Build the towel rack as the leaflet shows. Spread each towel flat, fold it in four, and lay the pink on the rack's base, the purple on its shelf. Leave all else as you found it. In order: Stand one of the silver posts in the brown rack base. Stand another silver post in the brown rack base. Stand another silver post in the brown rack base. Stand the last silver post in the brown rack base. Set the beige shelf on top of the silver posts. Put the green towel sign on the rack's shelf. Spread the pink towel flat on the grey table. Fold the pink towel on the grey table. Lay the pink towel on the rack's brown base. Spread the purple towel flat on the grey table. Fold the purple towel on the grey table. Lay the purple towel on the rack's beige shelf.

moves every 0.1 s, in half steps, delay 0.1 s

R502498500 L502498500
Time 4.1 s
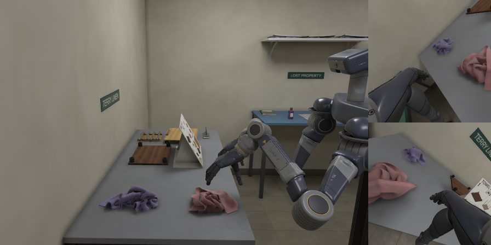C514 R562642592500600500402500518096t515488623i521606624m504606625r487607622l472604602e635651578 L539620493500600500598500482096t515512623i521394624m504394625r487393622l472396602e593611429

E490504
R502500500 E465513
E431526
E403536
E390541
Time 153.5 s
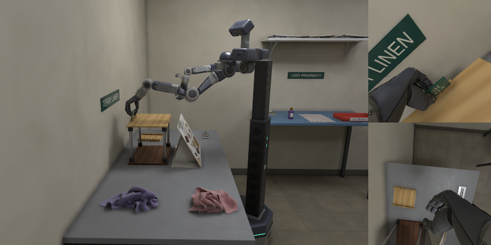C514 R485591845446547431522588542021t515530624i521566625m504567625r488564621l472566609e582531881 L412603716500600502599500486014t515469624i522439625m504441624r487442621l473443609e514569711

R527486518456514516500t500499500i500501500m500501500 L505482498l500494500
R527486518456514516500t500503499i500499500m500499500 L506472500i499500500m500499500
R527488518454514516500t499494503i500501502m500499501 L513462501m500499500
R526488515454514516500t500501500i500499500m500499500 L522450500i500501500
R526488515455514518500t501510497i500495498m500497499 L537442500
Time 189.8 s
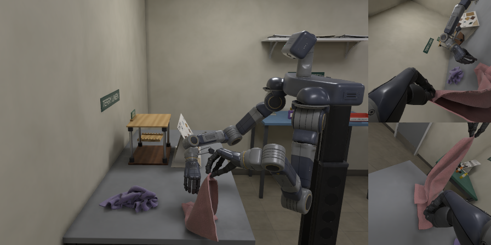C514 R514657551497600495506495400000t514545623i523550626m504550625r488547622l472549610e571616629 L526606481435575513538547421000t514458625i521452625m504446627r487453621l473451609e606634485

R524440568490518517500e571530550 L510498529500504502500
R529442573488520520500t502507498i499495498m500498499e581534540 L510498531
R529440573488520520500t501502499i499497499m500500499 L508498531498502500500
R527440571488520520500t501500499i500498499 L508498529498504500500
R527442569490518521500i500498499 L508500529500504500500
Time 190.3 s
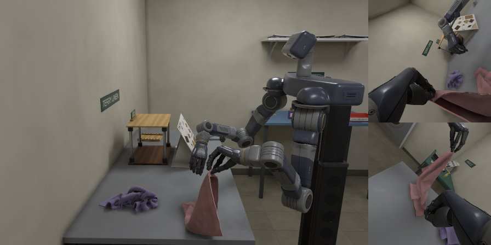C514 R520642568480597487491485402000t514544624i521552626m504550625r488551622l472553610e589623638 L527606488434574514536547419000t514458625i521452625m504446627r487453621l473451609e608635488

R527442571490518521500t501503499m500499500 L508500529
R527442571488520520500i500498499 L508498529500502500500
R527442571488520520500t501503499 L508500529500504500500
R527444571488520520500 L508500529
R525444572488520520500 L508500529500504500500
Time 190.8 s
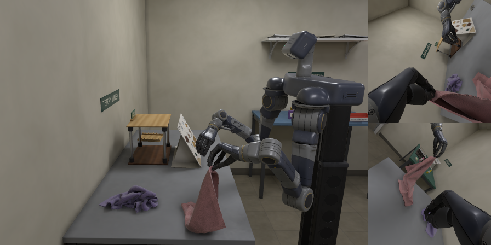C514 R526625588458589483477471407000t514543624i522552626m504550625r488551622l472553610e611631634 L529606496435574516533547418000t514458625i521452625m504446627r487453621l473451609e610636492

R525442570490520519500 L508498529
R524446566490518519500 L507498527500502502500
R523452560490516517500 L509498525500502502500
R517464544494512513500 L506500519500502500500
R511476527497508508500 L503500512
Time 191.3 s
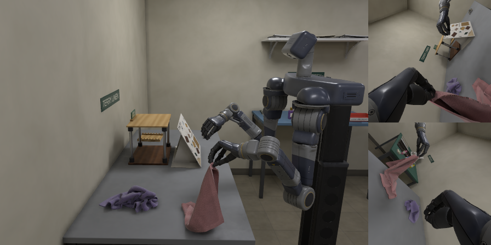C514 R532610606439578484467456416000t514543624i522552626m504550625r488551622l472553610e620635624 L531606504435574518531547417000t514458625i521452625m504446627r487453621l473451609e612636495

R506490513 L501500506
R498500504 L498502500
R492510499500500498500 L494512499500502498500
R486520498500500496500e503498508 L486520500500500496500
R478530499501500494500e501498510 L478528501497500494500
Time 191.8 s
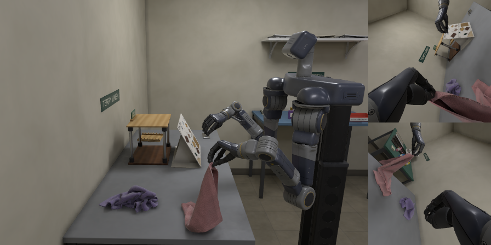C514 R531608610436576485465454418000t514543624i522552626m504550625r488551622l472553610e620635624 L529608506436575518531547417000t514458625i521452625m504446627r487453621l473451609e613636496

R470538502503500492500 L472536501497500492500
R464538500503500492500 L462536501499500492500
R456534501501500494500 L456534499497500492500
R448530500501500494500 L448530500497500492500
R442526501503500492500 L442526501497500492500
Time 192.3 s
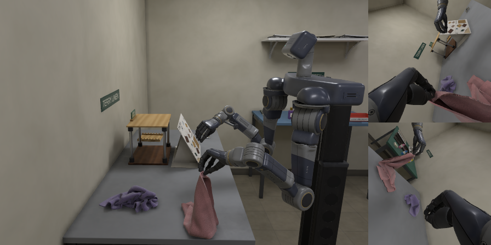C514 R521618611442580486462458418000t514543624i522552626m504550625r488551622l472553610e616632631 L519618506442580517534542416000t514458625i521452625m504446627r487453621l473451609e608635492

R440526501503500492500 L440526501497500492500
R440528501501502494500 L440526501499498492500e464488468
R442532501501502494500 L442530501497498492500
R446538501503500492500 L445538499497500492500
R452546500503500490500 L450546502497500490500
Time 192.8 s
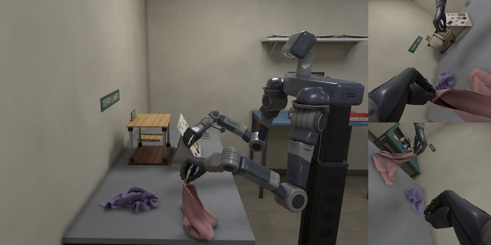C514 R505626611448585488459463417000t514543624i522552626m504550625r488551622l472553610e607628640 L503625506449585514538537415000t514458625i521452625m504446627r487453621l473451609e599633485

R456554501503500488500e464480518 L454554502497500488500
R456560501503500488500e461480515 L456558501497500488500
R458562501505500487500t500502499e459482509 L458560501497500488500
R458560499505500487500e456482503 L458562501497500488500
R458560499503502490500e454480500 L456560501495498489500
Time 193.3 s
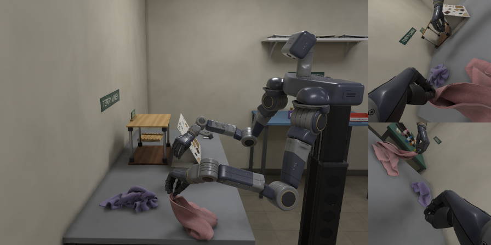C514 R492642611460591490455471416000t514543623i522552626m504550625r488551622l472553610e596622645 L490641507459590512541530414000t514458625i521452625m504446627r487453621l473451609e590629482

R458560501503502490500 L456560499495498489500
R458560501505500487500 L458560499497500488500
R458558501505500487500t501502499 L460558501497500488500
R462554501503500490500 L462552503497500490500
R474540501501500492500 L472540501497500492500
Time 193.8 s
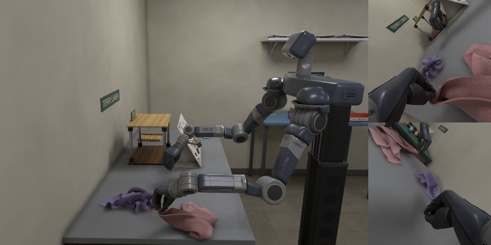C514 R479662612472596493451480415000t514543623i522551625m504550625r488551622l472553610e578614642 L476661507471595508545521413000t514459625i521452625m504446627r487453621l473451609e575620481

R486524500502500496500 L484524500
R494510501 L494510501500500498500
hold
hold
hold
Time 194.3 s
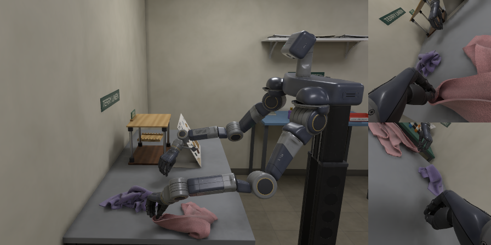C514 R475667612475597494451482415000t514543623i522551625m504550625r488551622l472553610e575613640 L473666507475597507545518413000t514459625i521452625m504446626r487453621l473451609e571618482

hold
hold
hold
R510496485502494498500t501500500i500501500m500502500r500502500l500502500
R520492467503484496500t500489502i501511502m500510501r499510501l500508501
R532490448503472496500t500478501i501523502m499523502r500520501l499521500
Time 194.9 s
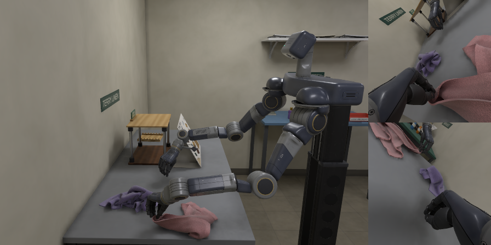C514 R477666608477597494456484412000t514540624i522555626m504553625r487554622l472556610e574613640 L473666507475596507545518413000t514459625i521452625m504446626r487453621l473451609e571618482

R540488433505464493500t500476500i499519500m500523500r500522500l499521500
R545486422505458491500i499514498l501514499e474484489
R545484420505458491500m501506499l501507499
R545486422505458491500t500498500
R545486422505458491500t501500501i499500500
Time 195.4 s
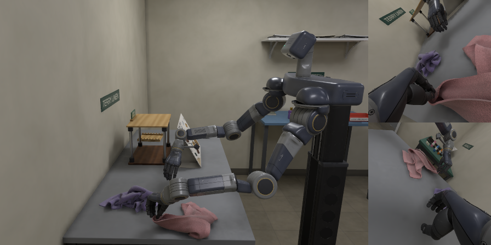C514 R488663590486599492487490401044t514517624i522576625m504576625r487576622l472578609e570611637 L473666507475596507545518413000t514459625i521452625m504446626r487453621l473451609e571618482

R547486422505458491500
R547486422505458491500
R545486420505458491500
R545488420505458491500e460472450
R543492424505462493500e463472448
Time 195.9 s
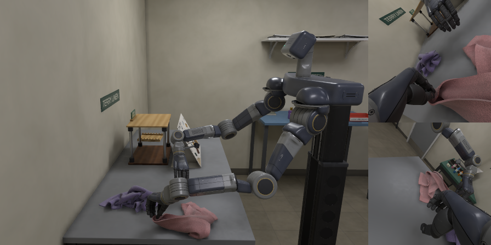C514 R502660565498600494531495405044t515517625i521576625m504576625r487576622l472579609e560605625 L473666507475596507545518413000t514459625i521452625m504446626r487453621l473451609e571618482

R542498428503468494500
R536512433502478496500
R527526442502488498500
R522536451
R519540457
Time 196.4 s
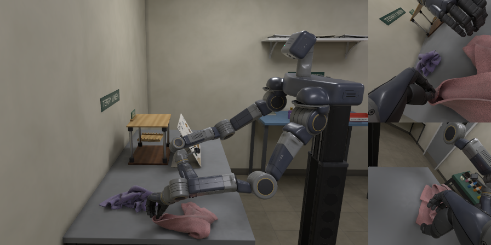C514 R510663549503600497548496412044t515517625i521576625m504576625r487576622l472579609e556603614 L473666507475596507545518413000t514459625i521452625m504446626r487453621l473451609e571618482

R515538472
R510534485
R505530493
R504524500
R502514502
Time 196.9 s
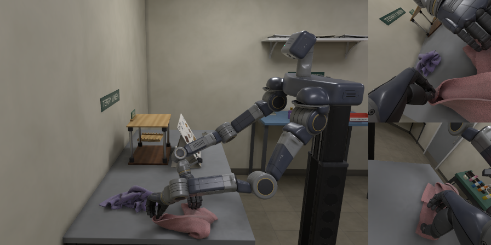C514 R512674543503600497548496412044t515517625i521576625m504576625r487576622l472579609e557605606 L473666507475596507545518413000t514459625i521452625m504446626r487453621l473451609e571618482

R502508502
Rr500501500
hold
Rt499501500
R502506504
Rt499505500i500496500m500496500r500496500l500496500
Ri500495500m500495500r500495500l500495500
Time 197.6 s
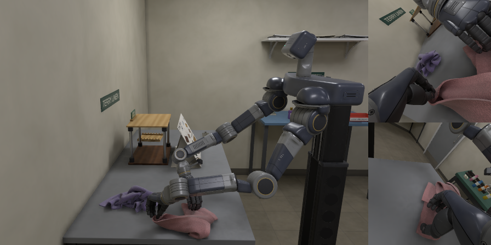C514 R512674543502600497548496412044t516517625i521576625m504576625r488576622l472578609e557605605 L473666507475596507545518413000t514459625i521452625m504446626r487453621l473451609e571618482

Rt499505500i500495500m500495500r500495500l500495500
Rt500505500i500495500m500495500r500495500l500495500
Rt500505500i500495500m500495500r500495500l500495500
Rt500505500i500495500m500495500r500495500l500495500
Rt500506500i500495500m500494500r500495500l500495500
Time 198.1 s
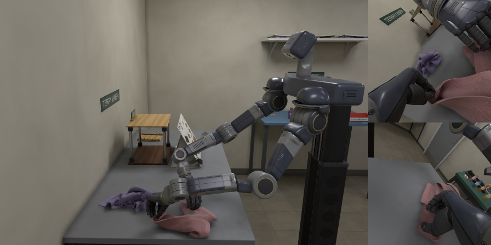C514 R512674543502600497548496412031t515522625i521567626m504568626r487569622l472570609e557605605 L473666507475596507545518413000t514459625i521452625m504446626r487453621l473451609e571618482

Rt500506500i500494500m500494500r500495500l500495500
Rt500507500i500494500m500494500r500495500l500495500
R504508503t500507500i500494500m500494500r500495500l500495500
Rt500507500i500494500m500494500r500495500l500495500
Rt500507499i500494499m500494499r500495500l500494500
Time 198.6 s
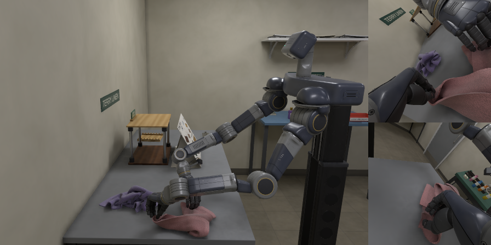C514 R512674543502600497548496412016t515528625i521559626m504560626r487562622l472562609e557605605 L473666507475596507545518413000t514459625i521452625m504446626r487453621l473451609e571618482

R504506503t500508499i500493499m500494499r500495500l501494500
Rt501508500i500494500m500494500r500495500l501494500
Rt501506500i500495500m500495500r500495500l500494500
R505508505t501502499i500494498m500494499r500495500l500495500
Rt501506498i500496499m500498499r500493500l500496500
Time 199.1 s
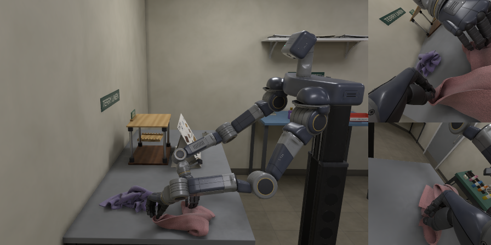C514 R512674543502600496548496412004t514533626i521552626m504552626r487555622l472552610e557605605 L473666507475596507545518413000t514459625i521452625m504446626r487453621l473451609e571618482

Rt501514496i499494498m500497498r500493500
Rt502521494i499490497m500496498
Rt503525491i499488495m500495497
hold
hold
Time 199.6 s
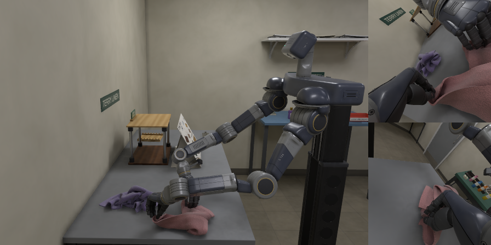C514 R512674543502600496548496412001t514535625i522551626m503551625r487548622l472549609e557605605 L473666507475596507545518413000t514459625i521452625m504446626r487453621l473451609e571618482

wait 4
Rt503523492
R505506507 L502496500
R505498509 L504488502
R506484513 L508476501
R508464515 L512460501
R508448517 L516448502
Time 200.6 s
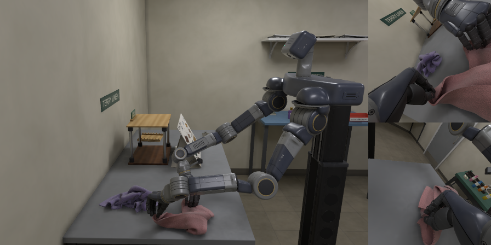C514 R512672544502600497548496412000t514536625i522552626m503551625r487548622l472549609e558606609 L474662507475596507545518413000t514459625i521452625m504446626r487453621l473451609e573619481

R508442519 L519444504
R511440525498504502500 L522446501500500502500
R514440535495510505500 L532446500500500504500
R518442548491518509500e535522574 L542446501503500508500
R524440562488526514500 L555448501503500512500
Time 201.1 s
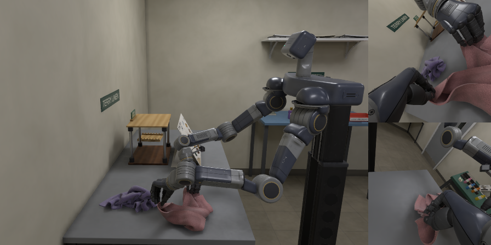C514 R514658550500600495545495411000t514536625i522552626m503551625r487547622l472549609e561608620 L479649507473596507545519413000t514459625i521452625m504446626r487453621l473451609e576621479

R529440569486530516500 L563450502504500514500
R529440571484532518500 L567450502504500514500
R527440571484534518500 L566450500504500514500
R527440571484534518500 L564452500506500513500
R527440571484532518500m501494497 L564452500506500513500
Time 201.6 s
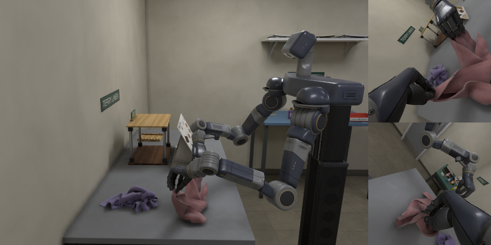C514 R520641568481597484518487402000t513537625i522552626m503552625r487547622l472549609e583620638 L495634507461591510542528414000t514458625i521452625m504446627r487453621l473451609e591629482

R529442571484532518500 L564452500504500514500
R529442571484534518500e583532486 L564452500504500516500
R527442571486534518500 L566452500504502516500
R527442569486534518500 L566452500504502514500
R527442569484534518500 L564452498506500513500
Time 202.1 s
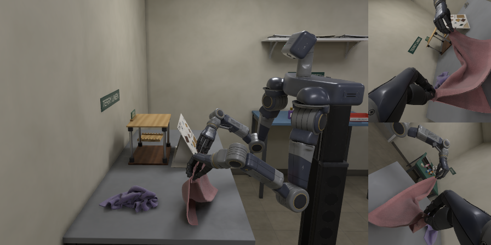C514 R527623590455587479487471405000t513537625i522551626m503552626r487547622l472549609e611632633 L514619507446583514537539415000t514458625i521452625m504446627r487453621l473451609e606635490

R526444567484532518500 L562454498506500513500
R526448563486530516500 L561456501504500514500
R523456554488526514500 L550462500503500512500
R515468539491518511500 L536474500503500508500
R507482523497512506500 L520486500500502504500
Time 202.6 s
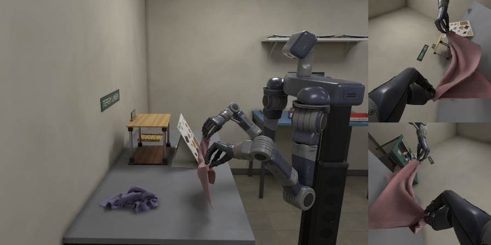C514 R533608607437576483467455417000t512537625i522551626m503552626r487547622l472549609e620635621 L529607507436575517532546417000t514458625i521452625m504446627r487453621l473451609e613636496

Rt505521492
R498504500500500498500 L498504498
R490514499500500496500 L490514499500500496500
R482524500502500496500 L484524500499500494500
R476532501501500494500 L476532501499500494500
